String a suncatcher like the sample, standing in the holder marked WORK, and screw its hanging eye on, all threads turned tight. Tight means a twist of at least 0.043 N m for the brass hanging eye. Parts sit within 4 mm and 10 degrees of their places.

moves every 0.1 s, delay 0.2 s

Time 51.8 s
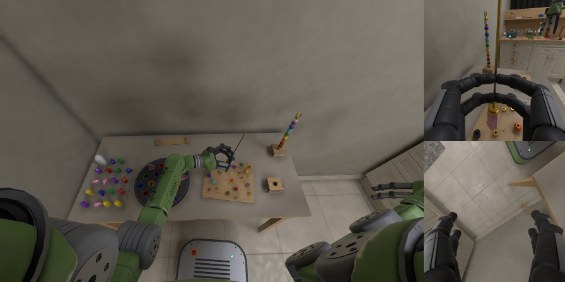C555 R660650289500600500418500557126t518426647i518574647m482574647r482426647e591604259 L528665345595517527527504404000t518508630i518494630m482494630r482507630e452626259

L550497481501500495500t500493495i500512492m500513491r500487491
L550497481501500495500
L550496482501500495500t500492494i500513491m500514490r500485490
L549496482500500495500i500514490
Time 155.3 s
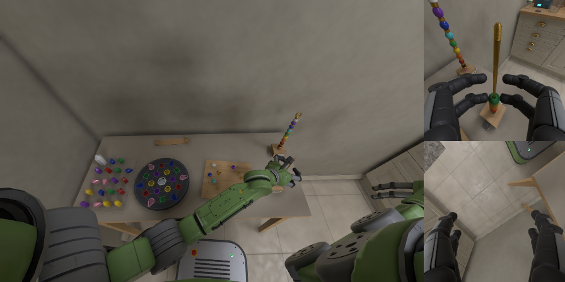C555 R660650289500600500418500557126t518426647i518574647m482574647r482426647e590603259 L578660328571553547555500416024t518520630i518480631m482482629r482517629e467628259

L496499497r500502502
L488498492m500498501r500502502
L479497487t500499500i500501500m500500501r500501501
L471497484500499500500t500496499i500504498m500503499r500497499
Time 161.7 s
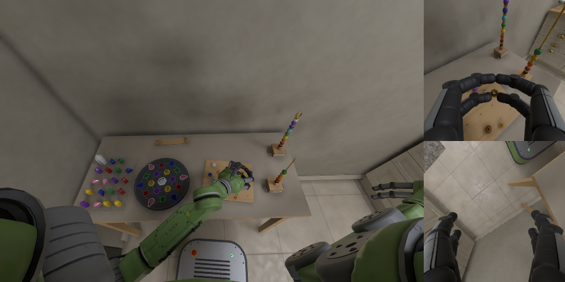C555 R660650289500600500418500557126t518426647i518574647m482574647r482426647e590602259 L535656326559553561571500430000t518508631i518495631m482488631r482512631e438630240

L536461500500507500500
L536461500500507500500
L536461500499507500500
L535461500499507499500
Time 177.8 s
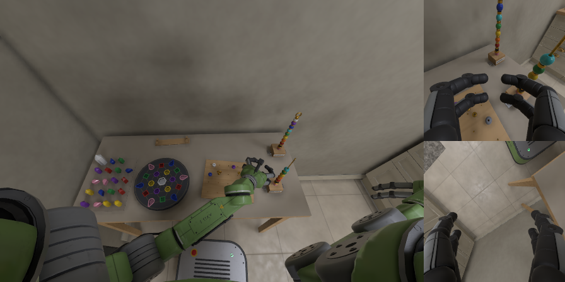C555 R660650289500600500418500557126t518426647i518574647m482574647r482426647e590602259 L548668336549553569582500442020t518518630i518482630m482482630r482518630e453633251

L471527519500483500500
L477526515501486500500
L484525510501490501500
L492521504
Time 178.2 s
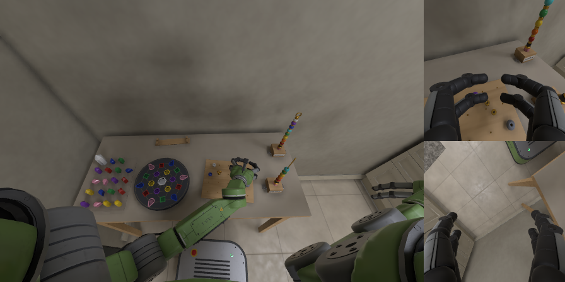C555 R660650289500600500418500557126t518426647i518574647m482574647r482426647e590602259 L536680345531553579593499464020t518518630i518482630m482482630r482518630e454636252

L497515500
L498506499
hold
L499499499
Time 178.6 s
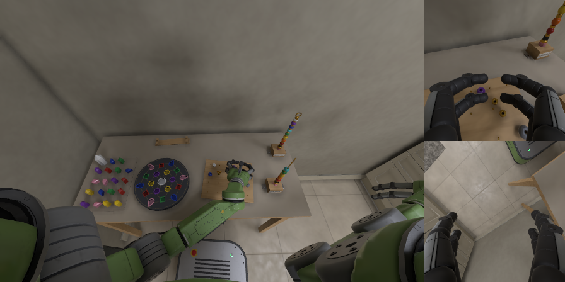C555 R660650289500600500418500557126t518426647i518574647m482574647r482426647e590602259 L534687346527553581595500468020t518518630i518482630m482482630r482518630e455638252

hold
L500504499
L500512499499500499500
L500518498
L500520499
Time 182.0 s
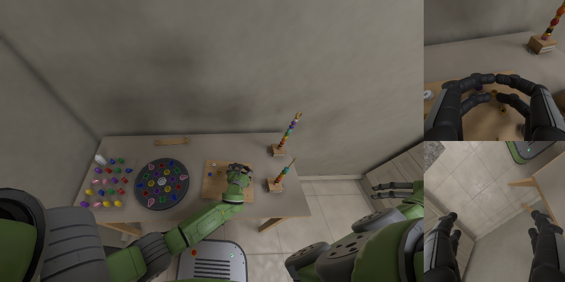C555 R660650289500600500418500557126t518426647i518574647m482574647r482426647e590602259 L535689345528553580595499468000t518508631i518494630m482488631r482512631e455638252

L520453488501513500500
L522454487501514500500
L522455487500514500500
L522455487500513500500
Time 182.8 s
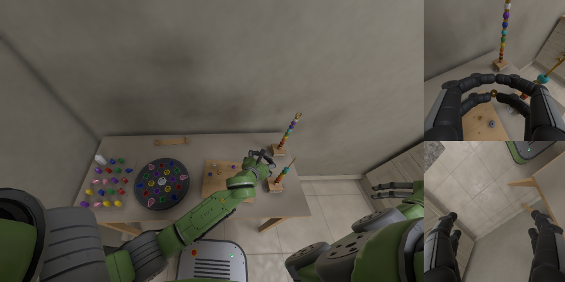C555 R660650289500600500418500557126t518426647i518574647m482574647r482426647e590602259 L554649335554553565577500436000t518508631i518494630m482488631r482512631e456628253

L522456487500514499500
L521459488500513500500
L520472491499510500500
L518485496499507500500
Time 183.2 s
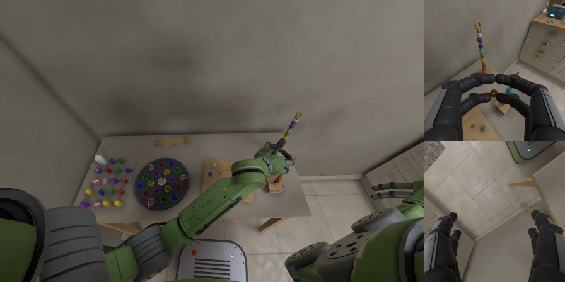C555 R660650289500600500418500557126t518426647i518574647m482574647r482426647e590602259 L564630329566553553562500422000t518508631i518494630m482488631r482512631e462623257

L513498499500504500500
L506506501
L501505500
L499501499
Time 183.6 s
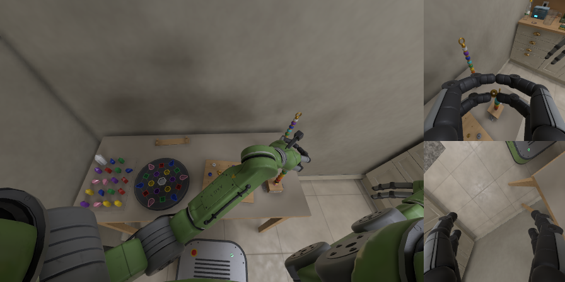C555 R660650289500600500418500557126t518426647i518574647m482574647r482426647e590602259 L571625327571554546555500416000t518508631i518494630m482488631r482512631e466621260

hold
hold
L504500499
L509500498
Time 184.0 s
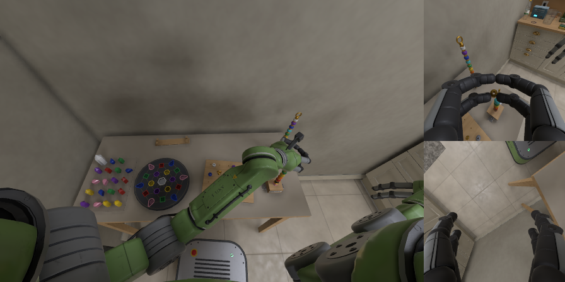C555 R660650289500600500418500557126t518426647i518574647m482574647r482426647e590602259 L572627328571553546555500416000t518508631i518494630m482488631r482512631e467621260

L509500498500500499500
L507502498
L504502499
L501502499
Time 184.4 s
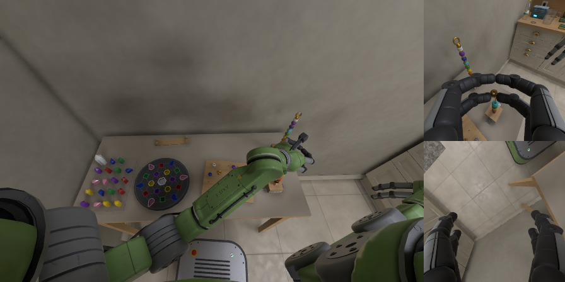C555 R660650289500600500418500557126t518426647i518574647m482574647r482426647e590602259 L575627327571553546555500416000t518508631i518494630m482488631r482512631e469621261

L499505498
L499507498
L499510499
L499513499
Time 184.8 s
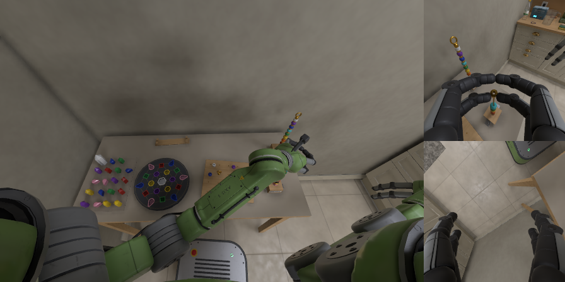C555 R660650289500600500418500557126t518426647i518574647m482574647r482426647e590602259 L576629327571553546555500416000t518508631i518494630m482488631r482512631e469622261

L499520499
L499526499
L499529499
L499529499
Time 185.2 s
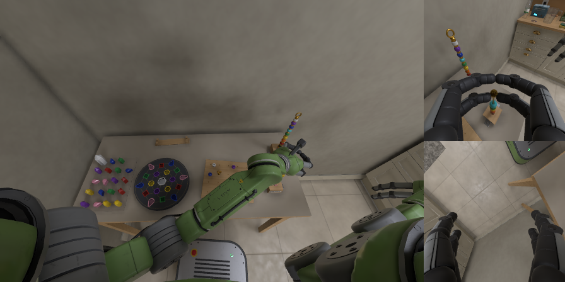C555 R660650289500600500418500557126t518426647i518574647m482574647r482426647e590602259 L577637327571553546555499416000t518508631i518494630m482488631r482512631e468624260

L498523499
L498515499
L499507499
hold
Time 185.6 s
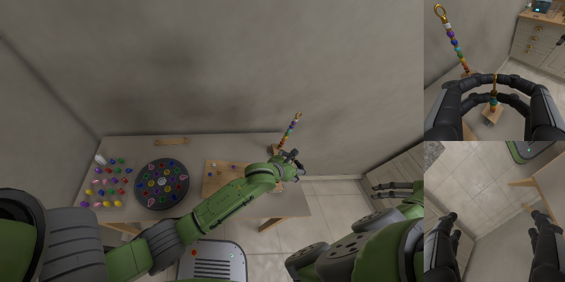C555 R660650289500600500418500557126t518426647i518574647m482574647r482426647e590602259 L576648327571553546555500416000t518508631i518494630m482488631r482512631e466627259

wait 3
Lt500500499i500501499m500502499r500498499
Lt500506500i500494500m500498499r500503499
Lt500512502i500487501m500493500r500508500
Lt500513501i500485500m500491500r500510500
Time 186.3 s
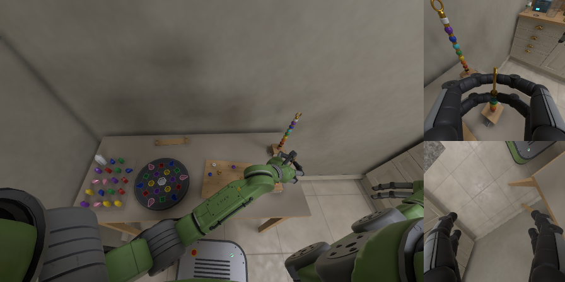C555 R660650289500600500418500557126t518426647i518574647m482574647r482426647e590602259 L577649327571553546555499416000t518508630i518494630m482488631r482512631e466628259

Li500488500
Lt500504499
hold
hold
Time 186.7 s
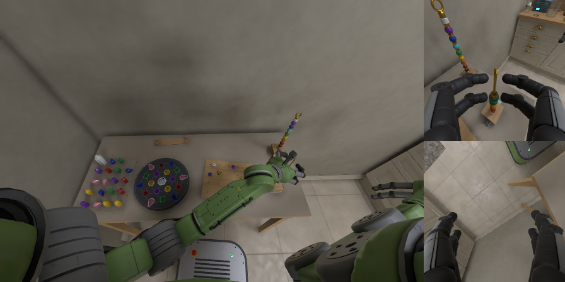C555 R660650289500600500418500557126t518426647i518574647m482574647r482426647e590602259 L577649327571553546555499416023t518521632i518481631m482480631r482520631e466628259

hold
hold
L494499496
L486497490
L477497487
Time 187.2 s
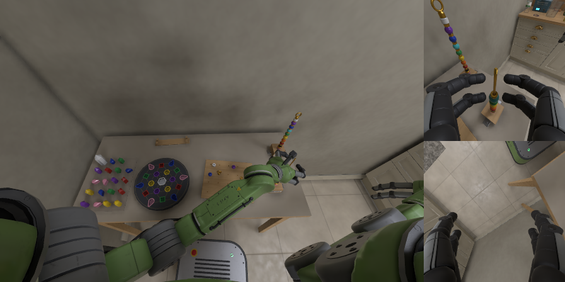C555 R660650289500600500418500557126t518426647i518574647m482574647r482426647e590602259 L576649327571553546555499416028t518522631i518478630m482479631r482522631e465628258

L469498486500499500500
L462504492500497500500
L457512503500495500500
L455519511500493500500
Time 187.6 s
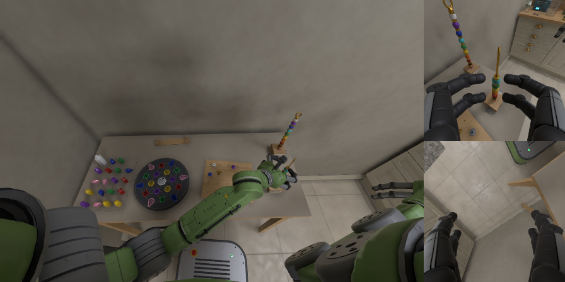C555 R660650289500600500418500557126t518426647i518574647m482574647r482426647e590602259 L563649322570553548556499417028t518522631i518478630m482479631r482522631e454629252

L456522515501492500500
L456522515501492500500
L455522515500493500500
L456522515500493500500
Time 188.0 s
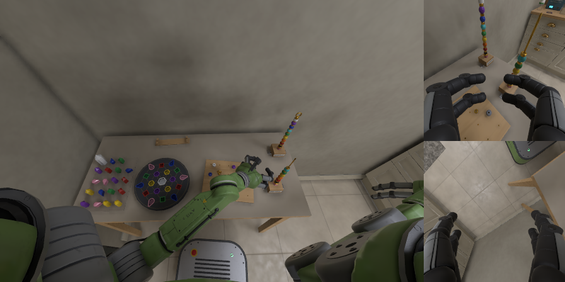C555 R660650289500600500418500557126t518426647i518574647m482574647r482426647e590602259 L547657328566553554564500423028t518522631i518478630m482479631r482522631e447630246

L456522514500492500500
L455522514501492500500
L455522515501492500500
L456522515500492501500
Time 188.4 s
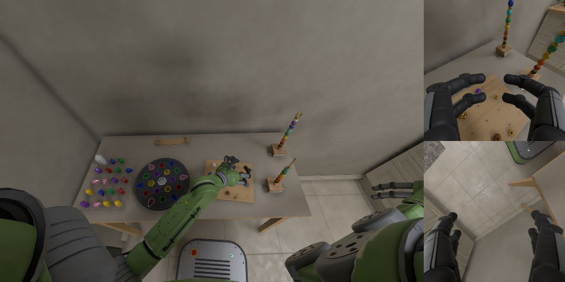C555 R660650289500600500418500557126t518426647i518574647m482574647r482426647e590602259 L525668336559553561573499431028t518522631i518478630m482479631r482522631e440631237

L456522515500492501500
L459522513500493500500
L465523511500494500500
L475524507500495500500
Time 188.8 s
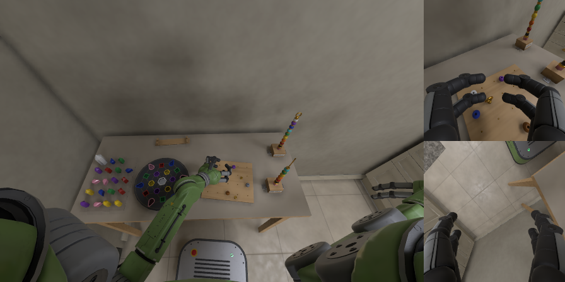C555 R660650289500600500418500557126t518426647i518574647m482574647r482426647e590602259 L507678342552553567579499439028t518522631i518478630m482479631r482522631e441633232

L487521504
L495515501
L498507500
hold
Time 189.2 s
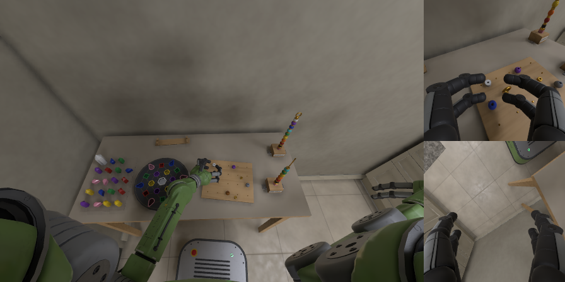C555 R660650289500600500418500557126t518426647i518574647m482574647r482426647e590602259 L500687345549553569582499443028t518522631i518478630m482479631r482522631e443635232

hold
hold
L498507499501500501500
L498516498
L498519498
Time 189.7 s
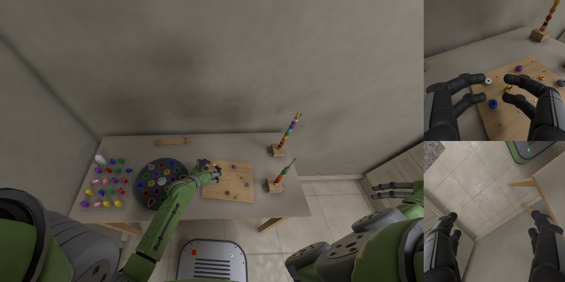C555 R660650289500600500418500557126t518426647i518574647m482574647r482426647e590602260 L500689345549553570582500443028t518522631i518478630m482479631r482522631e443635232

L498518499
L498514500
L499510499
L499504499
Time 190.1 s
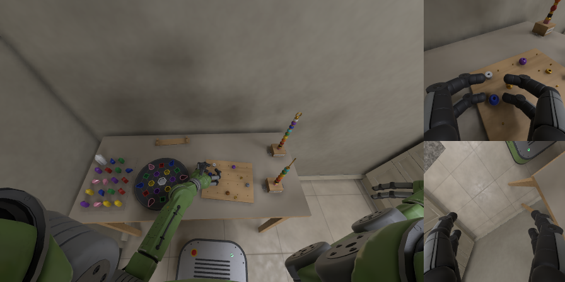C555 R660650289500600500418500557126t518426647i518574647m482574647r482426647e590602259 L499697345548553570582500443028t518522631i518478630m482479631r482522631e443638233

hold
hold
Lt500496500i500503500m500503500r500497500
Lt500494500i500505500m500505500r500495500
Lr500495500
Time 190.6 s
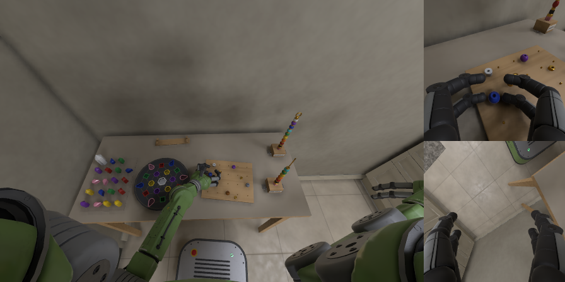C555 R660650289500600500418500557126t518426647i518574647m482574647r482426647e590602259 L499698345548553570582500443027t518522631i518478630m482479631r482522631e443638233

Lt500500499i500501500m500501500r500499500
Lt500500498i500503498m500503498r500497498
Lt500498498i500506497m500506497r500494497
Lt500496498i500507497m500508496r500492496
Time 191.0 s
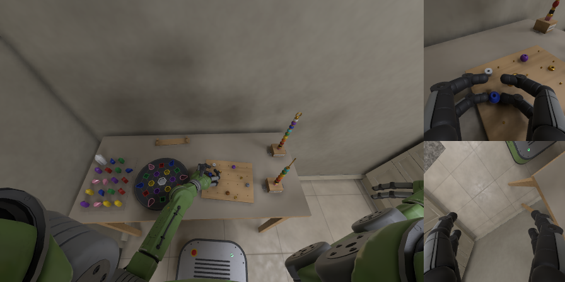C555 R660650289500600500418500557126t518426647i518574647m482574647r482426647e590602259 L499698345548553570582500443019t518517630i518482630m482482631r482518631e443638233

Lt500496499i500506498m500508497r500492497
Lt500497499r500492497
Lr500493497
Lt500503502i500495503m500501500r500500501
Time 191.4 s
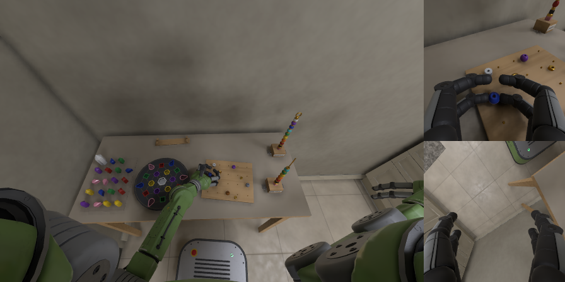C555 R660650289500600500418500557126t518426647i518574647m482574647r482426647e590602259 L499698345548553570582500443008t518513628i518489627m482484630r482516630e443638233

Lt500503503m500501501
Lr500500501
Lm500502500
Lr500498500
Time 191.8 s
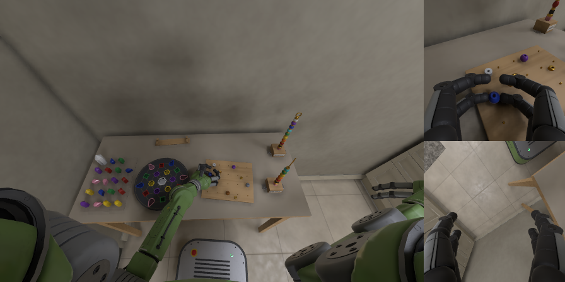C555 R660650289500600500418500557126t518426647i518574647m482574647r482426647e590602259 L499698345548553570582500443013t518515630i518486630m482483631r482517631e443638233

L499496500m500503499
L499488500r500497500
L501478499m500503499
L505467497m500503499
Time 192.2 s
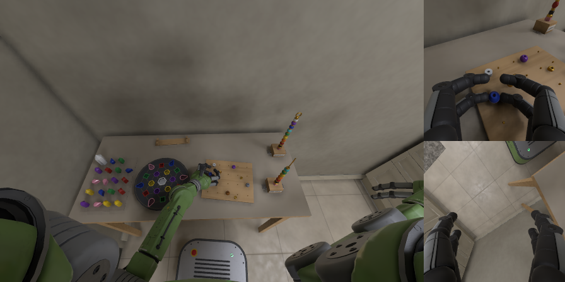C555 R660650289500600500418500557126t518426647i518574647m482574647r482426647e590602259 L499695345548553570582500443015t518516631i518485630m482483631r482517632e443637233

L512461495500501500500r500497499
L522460493500504500500m500504498r500496498
L530461491500506499500
L535463489500506499500
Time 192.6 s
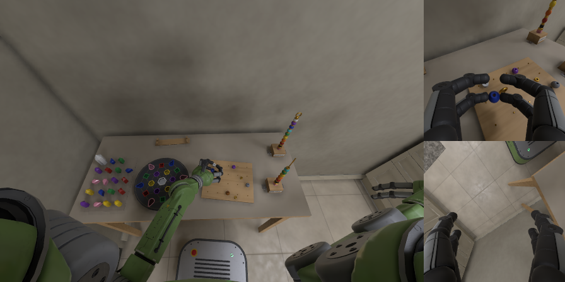C555 R660650289500600500418500557126t518426647i518574647m482574647r482426647e590602260 L505680343550553568581501441015t518516631i518485630m482483631r482517632e441633232

L538466488500506500500m500504498r500496498
L538466488500507500500
L537466488500507499500m500505498
L537466488500506499500r500496498
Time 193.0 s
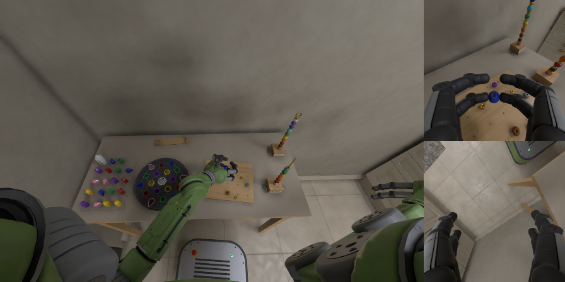C555 R660650289500600500418500557126t518426647i518574647m482574647r482426647e590602259 L521665338556553564575501434015t518516631i518485630m482483631r482516631e440629236

L537466488500506500500
L537465488500507500500m500505497r500495497
L538465488500507500500
L537466488500506500500
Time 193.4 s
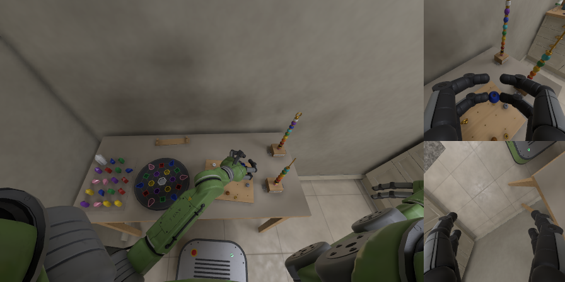C555 R660650289500600500418500557126t518426647i518574647m482574647r482426647e590602259 L538650333561553559569501427015t518516631i518485630m482483631r482516631e444627243

L537466488499506500500
L537465488499507499500
L536466488500507499500m500506497
L535467488500506500500
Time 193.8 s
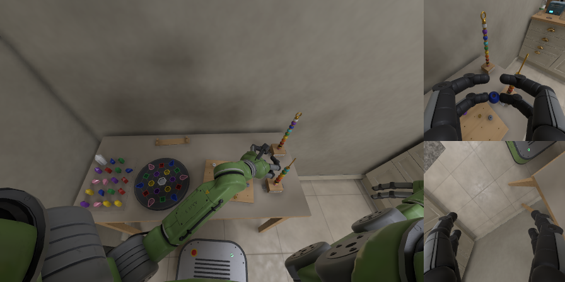C555 R660650289500600500418500557126t518426647i518574647m482574647r482426647e590602259 L555635328566553552562500421015t518516631i518485630m482483631r482516630e453624251

L533473490500505500500
L528485495500504500500
L520497499500503499500r500495498
L511505501
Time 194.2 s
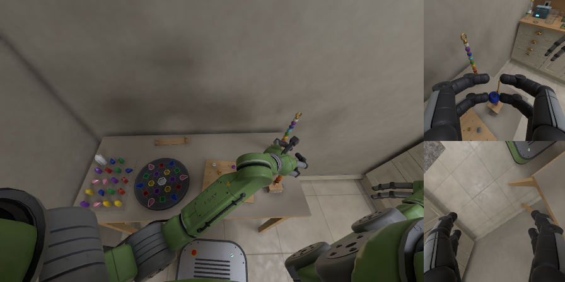C555 R660650289500600500418500557126t518426647i518574647m482574647r482426647e590602259 L570625324570553548556501417015t518516631i518485630m482484631r482516630e464620257

L504506502m500507497
L500503501500500500500
hold
hold
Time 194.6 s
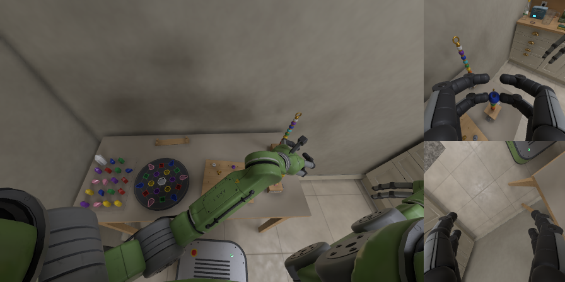C555 R660650289500600500418500557126t518426647i518574647m482574647r482426647e590602259 L573627325571553547555500416015t518516631i518485630m482484631r482516630e466620258

hold
L504499502
L508499506r500494498
L509500506
L507501505
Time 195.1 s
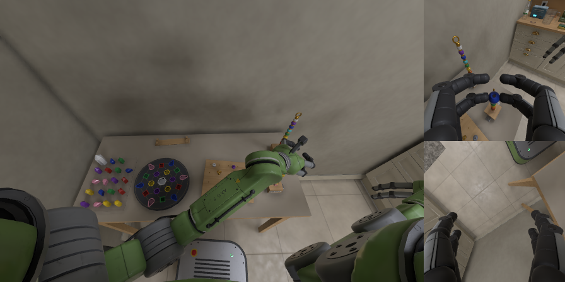C555 R660650289500600500418500557126t518426647i518574647m482574647r482426647e590602259 L575627326571553547555500416015t518516631i518485630m482484631r482516630e468620260

L504502502r500494498
L501502501
L499505499
L499506499
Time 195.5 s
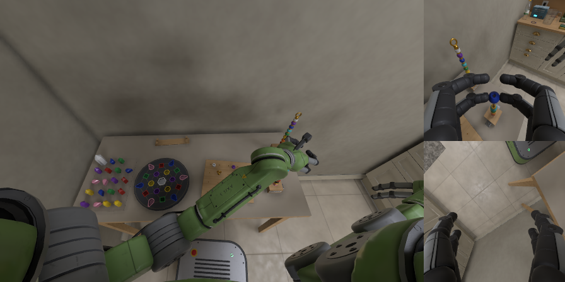C555 R660650289500600500418500557126t518426647i518574647m482574647r482426647e590602259 L578628328571553547555500416015t518516631i518485630m482484631r482516631e470619261

L499509499
L499512499
L499518499r500493498
L500523499m500507498
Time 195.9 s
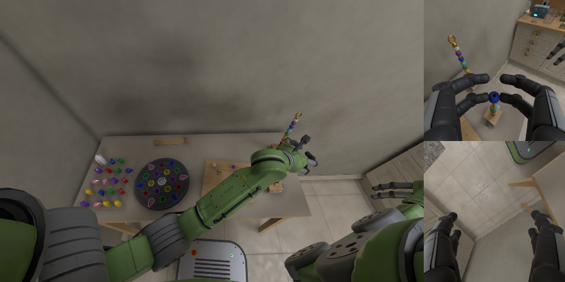C555 R660650289500600500418500557126t518426647i518574647m482574647r482426647e590602259 L578631328571553547555500416015t518516631i518485630m482484631r482516631e470621261

L499527499m500507497
L499526499m500508497r500493497
L498521499
L499513499
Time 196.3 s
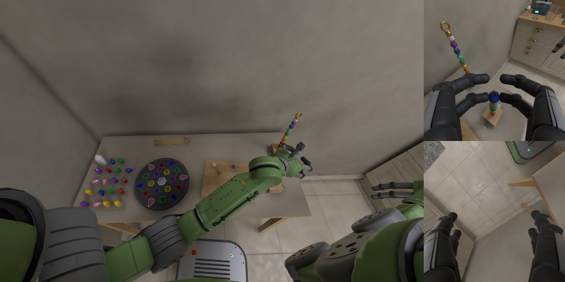C555 R660650289500600500418500557126t518426647i518574647m482574647r482426647e590602259 L578640328571553547555500416015t518516631i518485630m482484631r482516631e469623260

L499506499
hold
Lm500508496r500493496
hold
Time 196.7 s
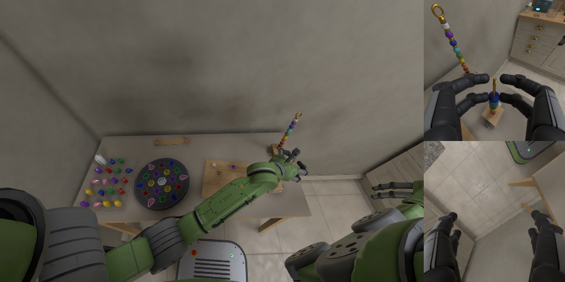C555 R660650289500600500418500557126t518426647i518574647m482574647r482426647e590602259 L578647328571553547555500416015t518516631i518485630m482484631r482516631e468625260

Lt500503499i500497500m500505496r500496496
Lt500505500i500495501m500502497r500499497
Lm500501496r500500497
Li500497500m500501497r500500498
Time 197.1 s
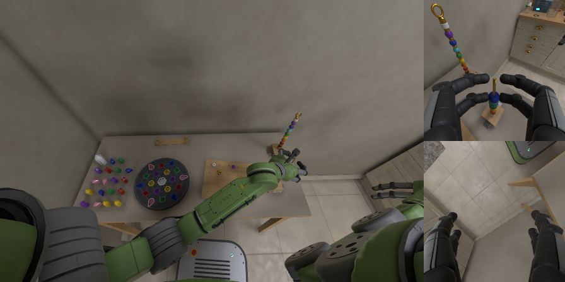C555 R660650289500600500418500557126t518426647i518574647m482574647r482426647e590602259 L578647328571553547555500416017t518517631i518483630m482484631r482516630e468625260

Lm500500498r500500499
Lr500501500
L497499498m500499500
L490497493m500499501r500501501
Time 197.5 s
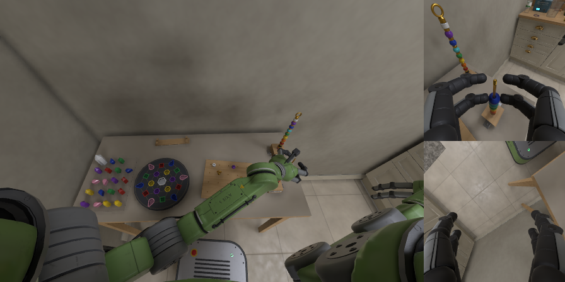C555 R660650289500600500418500557126t518426647i518574647m482574647r482426647e590602259 L578647328571553547555500416025t518520631i518480631m482483628r482518628e468625260

L482496488500501500500t500497500i500502500m500498502r500502502
L476497486500503500500t500496499i500503499m500501501r500499501
L474501488500506500500t500495498i500506497m500504499r500495499
L476508495500512500500t500499500i500501500m500500501r500499501
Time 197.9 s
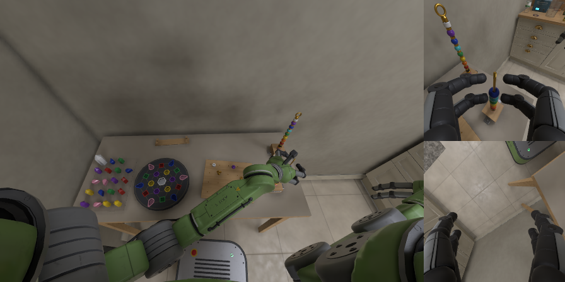C555 R660650289500600500418500557126t518426647i518574647m482574647r482426647e590602259 L573646325571553546554500416023t518519631i518480630m482482629r482519630e461626256

L479515502500517500500t500501500
L480520507500519500500t500502501
L480521509500519500500
L481521509500519500500
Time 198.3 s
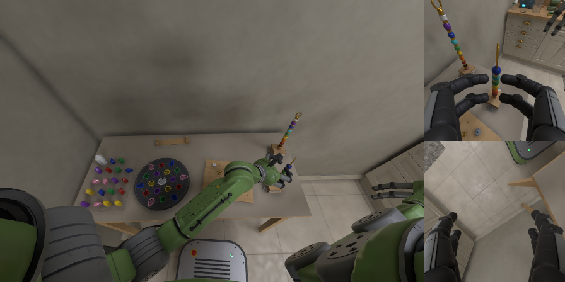C555 R660650289500600500418500557126t518426647i518574647m482574647r482426647e590602260 L565650323577554534540500408018t518517630i518483630m482483630r482517630e456627254

L482520508500519499500
L482519507500519499500
L482519507500519500500
L483519508500520500500
